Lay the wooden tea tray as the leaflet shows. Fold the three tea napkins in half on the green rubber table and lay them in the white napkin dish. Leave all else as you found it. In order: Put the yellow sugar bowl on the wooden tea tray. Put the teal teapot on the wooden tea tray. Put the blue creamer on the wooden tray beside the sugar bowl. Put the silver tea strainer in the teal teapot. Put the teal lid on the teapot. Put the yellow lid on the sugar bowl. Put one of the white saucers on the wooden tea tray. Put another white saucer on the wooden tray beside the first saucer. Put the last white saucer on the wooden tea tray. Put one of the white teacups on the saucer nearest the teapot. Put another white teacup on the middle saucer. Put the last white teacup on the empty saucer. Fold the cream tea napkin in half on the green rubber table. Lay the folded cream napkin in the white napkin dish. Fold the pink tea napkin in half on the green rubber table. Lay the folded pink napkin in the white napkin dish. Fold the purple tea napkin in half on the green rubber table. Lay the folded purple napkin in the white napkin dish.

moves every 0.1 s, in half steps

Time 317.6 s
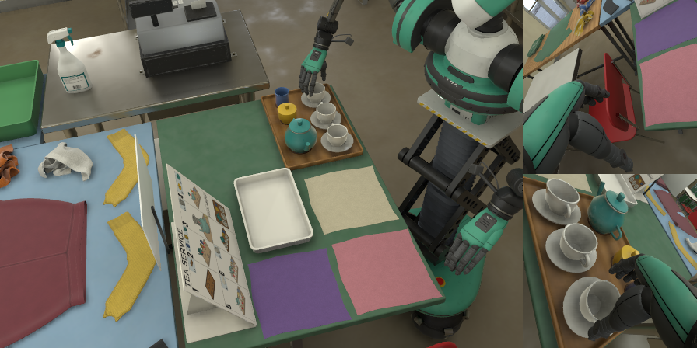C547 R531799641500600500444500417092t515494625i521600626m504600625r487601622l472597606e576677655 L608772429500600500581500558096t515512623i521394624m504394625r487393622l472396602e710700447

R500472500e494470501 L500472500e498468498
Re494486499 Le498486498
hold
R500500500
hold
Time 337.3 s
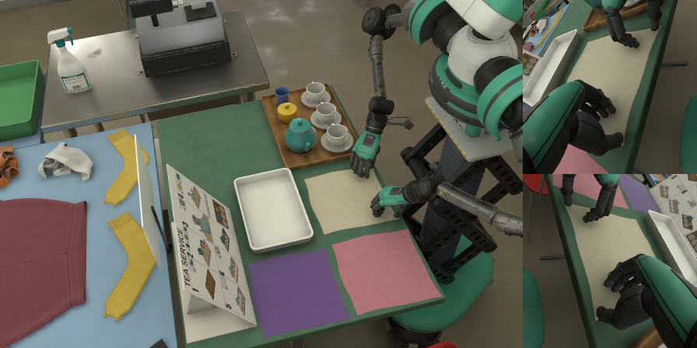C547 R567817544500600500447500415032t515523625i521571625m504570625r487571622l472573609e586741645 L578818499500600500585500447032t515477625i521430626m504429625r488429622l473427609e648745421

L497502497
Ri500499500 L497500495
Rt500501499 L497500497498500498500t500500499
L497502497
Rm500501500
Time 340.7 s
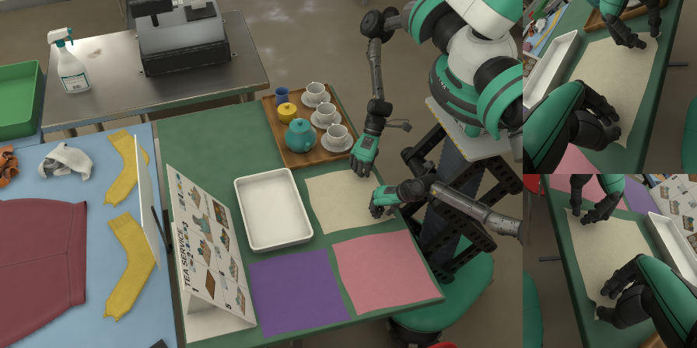C547 R565817541500600500447500415015t515524625i521553626m504556626r487552622l472556609e584743643 L574818500501600500585499447005t515466624i521447626m504447625r488447622l472445609e645747422

R497506497i500494499m500494499r500494500l500495500 L498506502t500495500i500507499m500505500r500506500l501505500
Ri500495499m500494500l500495500 Lt500495500i500506498m500505500r500505500l501506500
Rm500495500l500496500 Lt500495500m500505500
Rm500495500 Lt500493500m500502500
Rt501514498i499497499m500498499 Lt500493500m500500499
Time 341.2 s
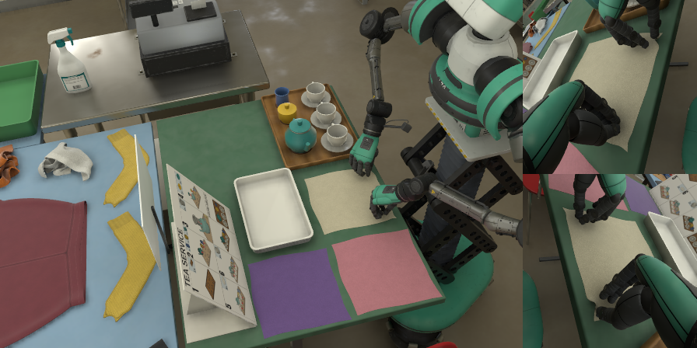C547 R565817541500600500447500415010t515523625i521547625m504549626r487547622l472550609e584744643 L574818501501600500585499447000t515462625i521451625m504451626r488453622l473451609e645748423

Rt502524495i499493497m501496498 Lt500492499
Rt502530491i499489495m501495497 Lt500492499
Rt503527491m501495497 Lt501491496i499503499m500503499
Rm500496498 Lt502483493i499508497m500506498
Ri496494497 Lt503476489i498512495m501507497
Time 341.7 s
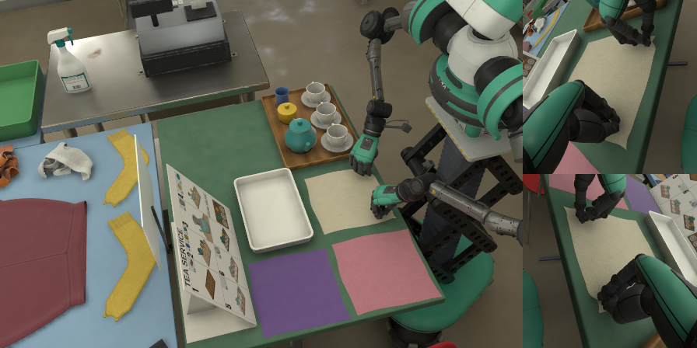C547 R565818541500600500447500415000t514540622i524543623m505545623r487547622l472549609e584744643 L574818500501600500585499447000t515459625i521450625m504452625r488453622l473451609e645747423

Rm500497499
Rm500496499 L498504500
Rt503514495i496492496
hold
hold
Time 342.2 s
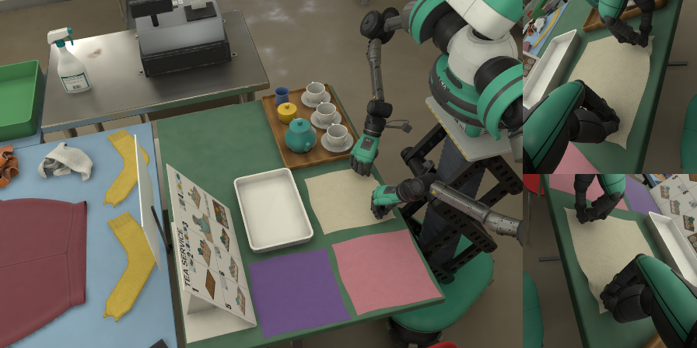C547 R565818541500600500447500415000t513543621i519547625m504545624r487547622l472549609e584744643 L574818500501600500585499447000t514457624i521450625m505452625r488453622l473451609e645747423

Ri499488495
hold
hold
Rt503512495i495492496m501496498
hold
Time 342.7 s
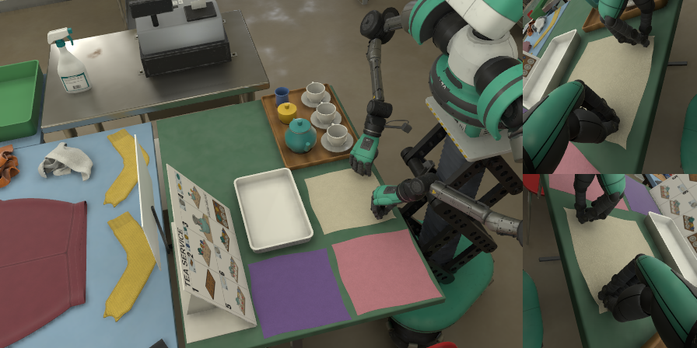C547 R565818541500600500447500415000t513544621i522546624m504545624r487547622l472549609e584744643 L574818500501600500585499447000t514457624i521450625m505452625r488453622l473451609e645747423

hold
Ri500487494
hold
R498500500 L496502499
R498496500 L496496499
R496490499 L496492499
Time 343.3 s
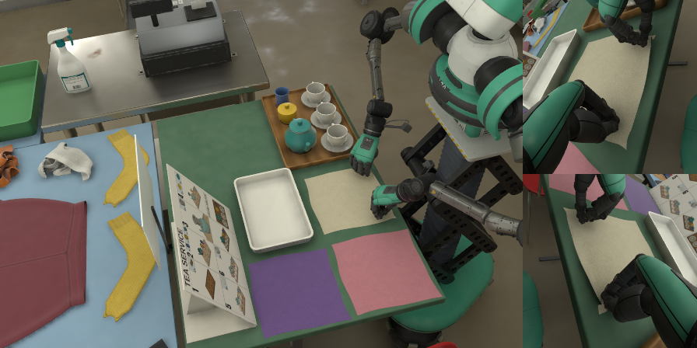C547 R565817541500600500447500415000t513543621i519548625m504545625r487547622l472549609e584744643 L574818500501600500585499447000t514457624i521450625m505452625r488453622l473451609e645747423

R498486500 L498488500t503479491
R500486500 L498486500
R500486500 L500486502
R498490500 L500488502t502489496i500506498m499501499r500496500l500496500
Ri501490496m501499498r500504500l501503500
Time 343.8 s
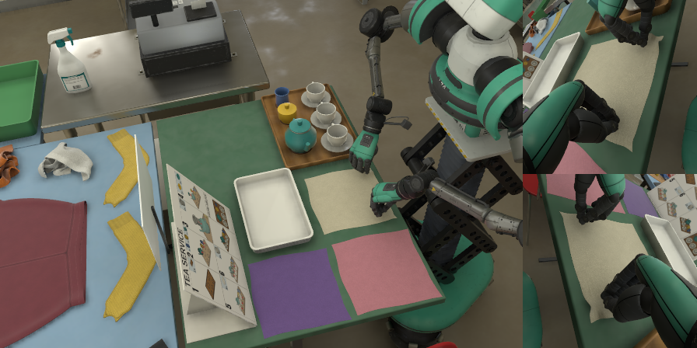C547 R564814541500600500447500415000t513543621i519548625m504545625r487547622l472549609e583742643 L574815500501600500585499447000t514457624i521450626m505452625r488453622l473451609e644746422

hold
Rl500503500 Lt501492497i499505498m500501499
Rt503507498i500492497m500499499 Lt501497499i499503499m500499500
Rt502497501i500498499m499502500 Lt501499499i500501499
Rt501493502i501500500m499503501 Li500502499
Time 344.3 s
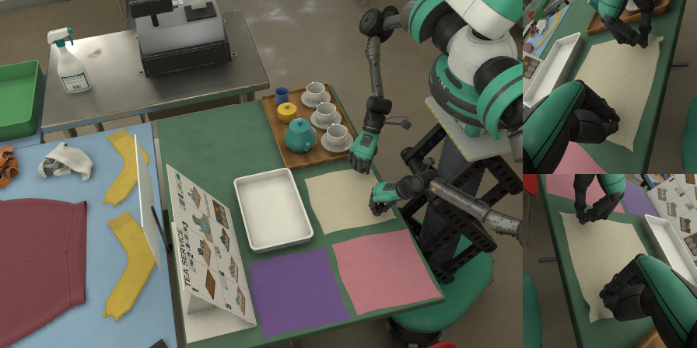C547 R564814541500600500447500415000t513544622i521548625m504548625r487551622l472553609e583742643 L574815500501600500585499447000t514458624i521449626m504450625r488449622l473447609e644746422

Rt501493501i500501500 Lt501497499
Lt501496499m500501500
R498498500500502500500t501496500i501505501m500502500r500501500l500501500 L498498500500498500500t500497499i500501499m500499500r500499500l499499500
R494498501500506500500t501487502i502514504m500513502r500510501l497511503 L494498499500494500500t500509501i501490502m500490502r499490501l497489502
R487496503500510500500t501473502i503533504m500526502r499528501l499523503 L490496498500490500500t500528501i501472502m499472502r499473501l498474502
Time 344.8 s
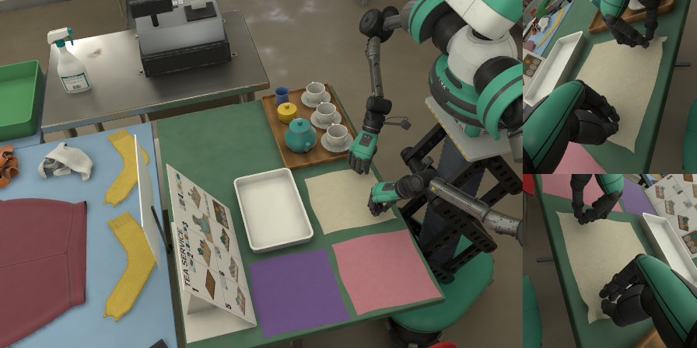C547 R563814541500600500444500417008t513533623i522553627m503557626r487556622l470559611e583742643 L573815500501600500586499450001t514461624i522444626m504445626r487444622l471442611e644747422

R479494503500516500500t501468501i500537501m500535500r499531500l501530500 L486494497500484500500t500536500i501468501m500469501r500470500l500468500
R472494504500520500500t501476500i500528499m501525498r501523499l503521499 L482494496500480502500t500529499i499472498m500472499l503476498
R470494504500520500500i498517497m501515498r501511499l501514498 L481494496500478502500t501515499i498486498r501489499l501486497
R470494504500520500500t501496500i499508498r501508499l501507498 L479492495500478502500r500491499l501493498
R471494502500522500500l500506498 L477494495500480502500
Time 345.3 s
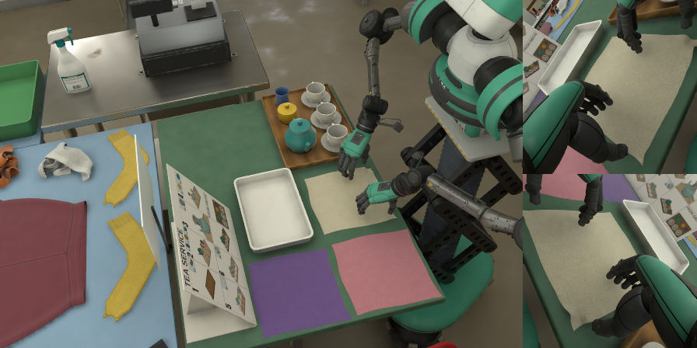C547 R556812542500600500432500427069t514504624i522588627m504588625r487585622l472586610e583743643 L568813499500600500594500465067t515494624i521412626m503413626r487416622l472411609e644751425

R471496502502522500500 L475496494500480500500
R469498499502522500500t500501500i499499499 L471498491500478500500
R468500497500522500500 L468500489500478500500l501501500
R468502497500520500500 L468502489500478500500
R470502495500520502500 L468502489500480500500l500499500
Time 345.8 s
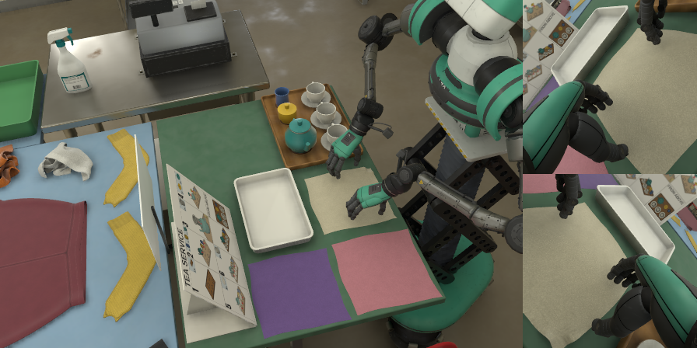C547 R547812542500600500417500444068t515505624i521588625m504588625r487589622l473588610e582747639 L559813496501600500599499487067t515494624i521412626m504412626r487411622l473410609e642756430

R472506496502520502500 L470504489498480500500l500499500
R478510497500518500500 L475508492498482500500
R486514499500510500500 L485512494500490500500
R494514499 L494514499
R500508500 L500510500
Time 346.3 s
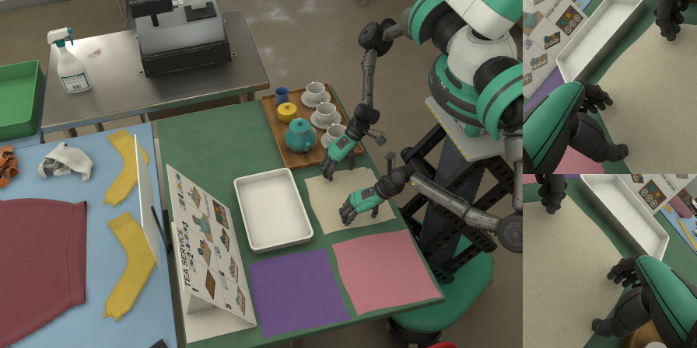C547 R543815541500600500412500453068t515505624i521588625m504588625r487589622l473588610e582751635 L555816495501600500600499497067t515494624i521412626m504412626r487411622l473409609e640760434

hold
hold
R500500500
L500500500
R500504500 L500502500
R500506500 L500506500
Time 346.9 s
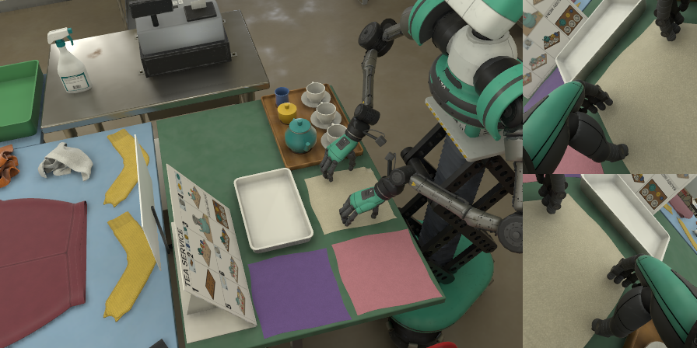C547 R543816541500600500412500453068t515505624i521588625m504588625r487589622l473588610e582751635 L555816495501600500600499497067t515494624i521412626m504412626r487411622l473409609e640760434

R500508500 L500508500
R500508500 L500508500
R500508498 L500508500
R500508498 L500508500
R500500500 L500498500
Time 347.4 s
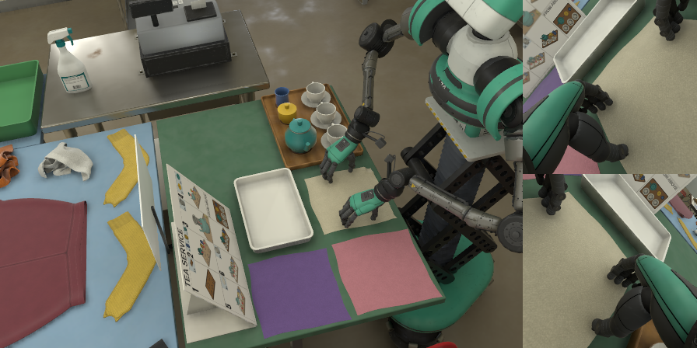C547 R542817541499600500412499453068t515505624i521588625m504587625r487589622l473588610e583752635 L555818495501600500600499497067t515494624i521412626m503413625r487411622l473409609e640760434

Lm501499500
hold
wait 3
Rm500501500 L500500500
R500502500 L500502500
R500504500m500502500 L500504500
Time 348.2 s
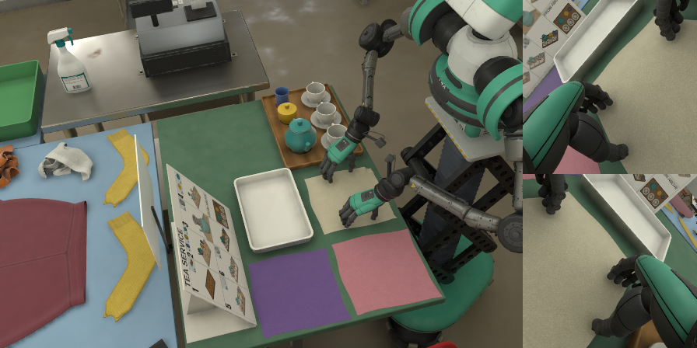C547 R542817541500600500412500453068t515505624i521588625m504588625r487589622l473588610e583751635 L555818495501600500600499497068t515494624i521412626m504412625r487411622l473409609e640760434

L500506500
R502506500l500503499 L500506500
L502508500
Rm500502501 Li500499499m499499500
R500506500 L500506500
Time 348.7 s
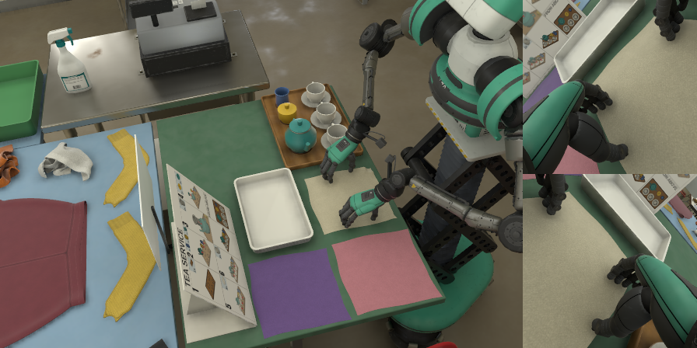C547 R543817541499600500412499453068t515505624i521588625m504588625r487589622l473589609e583752635 L555819495500600500600500497068t515494624i521412625m504412625r487411622l473409609e640760434

Li501499499
hold
Lm500499501
Rm501503501 Li500500501
Rm501503502
hold
Lm500498501
R500508500500500498500m501504501 L502508498i500501500
hold
R502508500500500498500 Lm501498501
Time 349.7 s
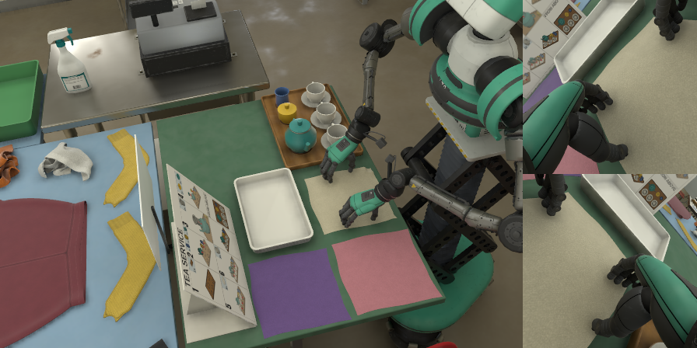C547 R542817541498600499412498453068t515505624i521588625m504587625r487589622l473589609e583752635 L555819495500600500600500497068t515494624i521412626m504412625r487411622l473409609e640760434

hold
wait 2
Rt500507500i500495500m500496500r500495500l500497500 L500508500500500500500t500495500i500504500m500505500r500505500l500506501
R500508500500500498500t500512500i500489500m500490500r500489500l500491500 Lt500490500i500509500m500511500r500511500l500512501
Rt500514500i500488500m500488500r500488500l499490500 L502508500t500488500i500511500m500512500r500512500l500513500
R502508498t501501500i500488500m500495500r500488500l499494499 Lt501500500i500511500m500512500r500512500l500510499
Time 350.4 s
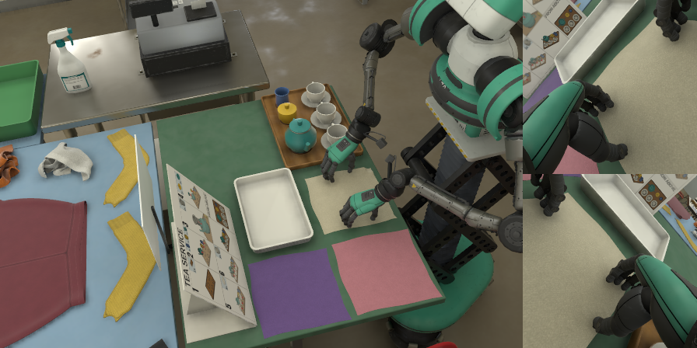C547 R542817541498600499412498453057t514509624i521579625m504584625r487580622l473580610e583752635 L555819495500600500600500497059t514493624i521419626m504417626r487420622l473421610e640761434

Rt501508500i500498500r500497500 L502508500t501497500i500501500m500501500r500503500l500501500
R502508500t502517498i500495499m500496499r500498500l500499500 Lt501487499i500504499m500503499r500502500l499500500
Rt503525496i500493498m500493499l500498500 L502508500t502477498i499507499m500504499
R502506498t503524496i500492498r500499500 Lt502474497i499510498m500506499l500501500
Rt502518497i500492499m500491500r500496500l500495500 L498506500t503475496i500511498m500507499r500503500l500503500
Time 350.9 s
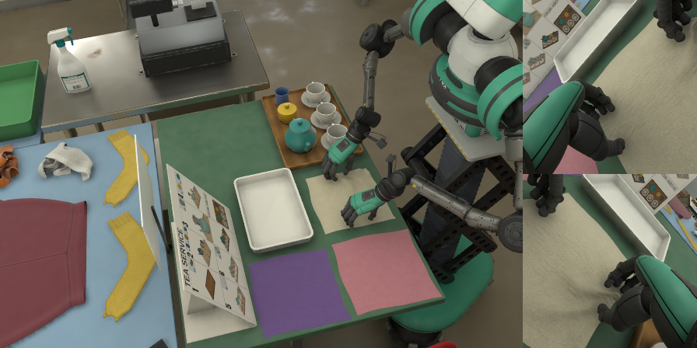C547 R543817541498600500412498453033t516527622i521569624m504581625r487575622l472578609e583752635 L555819495500600500600500497046t514485624i521426625m504423625r487425622l472423609e640761435

R500506500t500510498i500493499m501490499r500494500l500494500 L498506502t502479496i500510498m500508499r500506500l500506500
R502508500t500506499i500494499m501490499r500494500l500493500 Lt501487497i500508499m500508499r500508500l500508500
Rt498485504i500507502m500494501r500500499l500500499 L502504502500500498500t500494499m500507500r500508500l500507500
R502498500500500500500m500495501r500502500l500502500 L502500500500500500500t500496500i500505500m500507500r500506500l501506500
Rt499484504m500495501 Lt500497500i500504500m500507500r500505500l500505500
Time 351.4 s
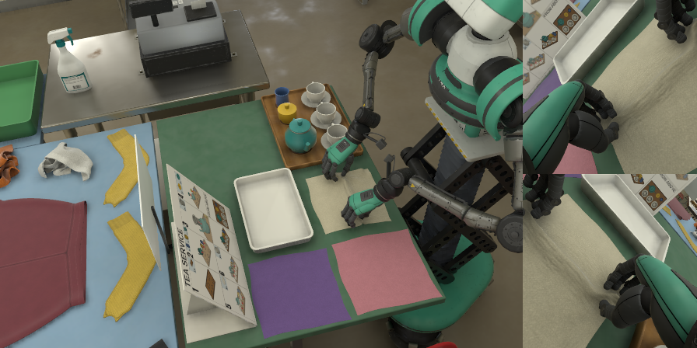C547 R542817540498600499412497453027t515529623i521568625m504574625r487571621l472573609e583752635 L554819495500600500600500497009t516461620i520440623m504432624r487435622l472433609e640761435

Rm500495500 Lt500496499i500505499m500506499r500505500l500505500
Rm500499500 Lt500495499i500505499m500506499r500505500l500505500
Rt500496501m500501500 Lt500495499r500505500l500504500
Rt500495501 Lt500500501i500502501m500502501l500503500
Lt499504502i500501501r500503500l500503500
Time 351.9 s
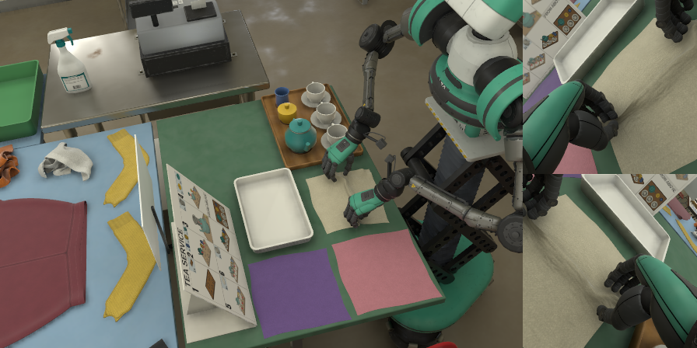C547 R542817540498600499412498453031t515525624i521571625m504571625r487572622l472574609e583752635 L554819495500600500600500497001t516458620i521443623m504440623r487442622l472440609e640761435

Rt500495500 Lm500501501r500503500l500503500
Rt500495500 Lt499504502r500503500l500503500
Rt500495500 Lt500504501l500503500
Rt500495501 Lt499512502i500487501m500491501r501493499l500493500
Lt500515502i500481501m500485501r501486500l500487500
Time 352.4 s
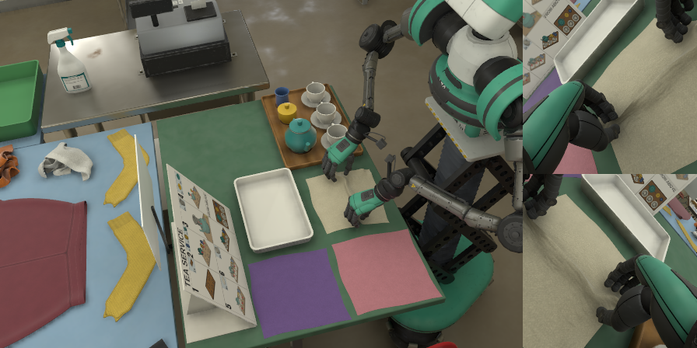C547 R542817540498600499412498453033t515522624i521571625m504571625r487572622l472574609e583752635 L554819495500600500600500497008t515464623i521443624m504440624r487444622l472443609e640761435

Lt500515502i500478501m500483501r501488500
Lt500513501i501484500m500487500r500491500l501491500
Lt500511501i501491500m500492500r500494500l501494500
Lt500510500i500503500m500499500
Lt500509501i500507501m500505501
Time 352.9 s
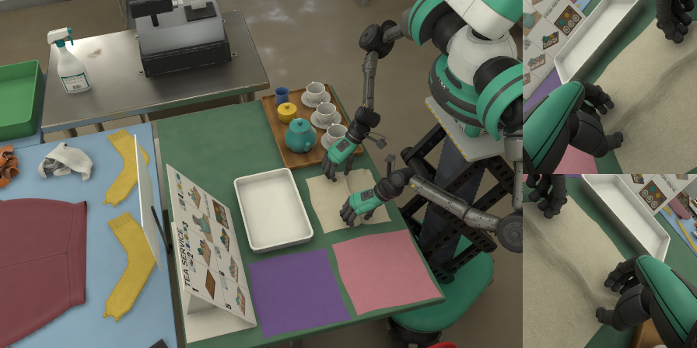C547 R542817540498600499412498453034t515522625i521571625m504571625r487572622l472574609e583752635 L554819495500600500600500497041t515477624i521421625m504422625r488429621l473427609e640761435

Lt500508501i500508501
Li500505500m500506500
Lm500507499
Lt500501500m500506499
hold
